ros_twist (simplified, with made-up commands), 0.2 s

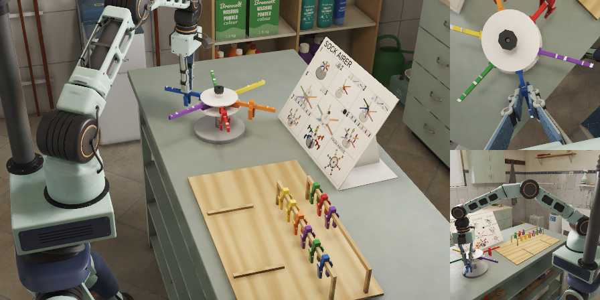R 416 509 992, -2 1 -100, -62 -78 0, 14. Base. Camera 3 -1294 1980, 24 80 -55, 96 -28 0

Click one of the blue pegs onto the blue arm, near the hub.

twist: {linear: {x: 0.000, y: 0.000, z: 0.000}, angular: {x: 0.00, y: 0.00, z: 0.00}}
gripper: {position: 0.028}
cmd_vel: {linear: {x: 0.000, y: 0.000}, angular: {z: 0.00}}
